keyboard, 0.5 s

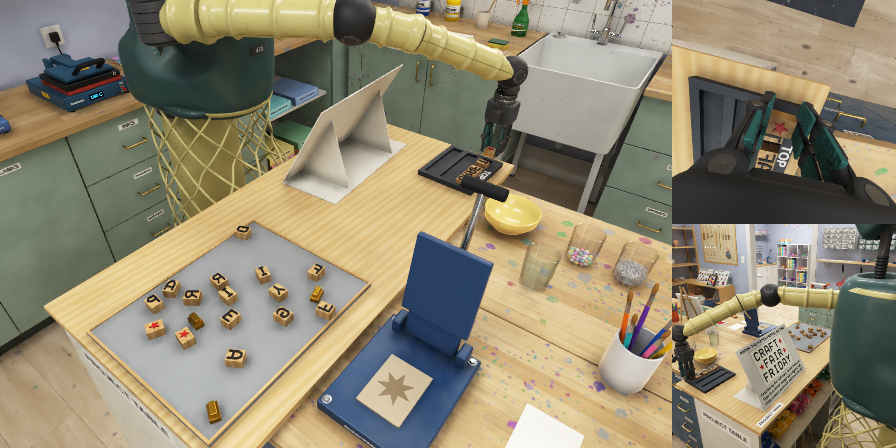R 484 706 1282, -1 100 0, 76 1 -65, 33. Base. Camera 770, 0 62 79, 100 0 0

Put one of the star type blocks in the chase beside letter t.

> d1 f12 w1 x9
